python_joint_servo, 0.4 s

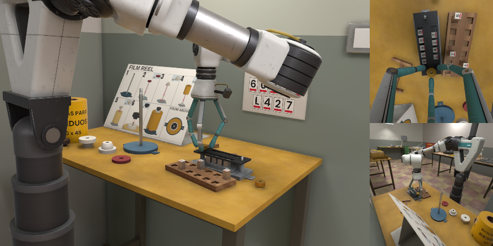R joints 62 40 -69 105 -111 97 92, 459 -107 861, 0 0 -100, -85 53 0, 37, tips 0 -25 199, 22 12 200, -21 12 199. Torso joints 379. Base. Camera -329 -737 1162, 73 65 -23, 67 -74 3
arm.servo_j([1.084, 0.699, -1.201, 1.831, -1.943, 1.690, 1.600])
arm.gripper.move(0.037)
arm.move_thumb(0.000, -0.025, 0.199)
arm.move_index(0.022, 0.012, 0.200)
arm.move_middle(-0.021, 0.012, 0.199)
torso.move(0.379)
base.move(0.000, 0.000, 0.000)

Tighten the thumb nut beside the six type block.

arm.servo_j([1.086, 0.701, -1.203, 1.832, -1.941, 1.689, 1.582])
arm.gripper.move(0.029)
arm.move_thumb(0.000, -0.019, 0.200)
arm.move_index(0.016, 0.009, 0.200)
arm.move_middle(-0.017, 0.010, 0.199)
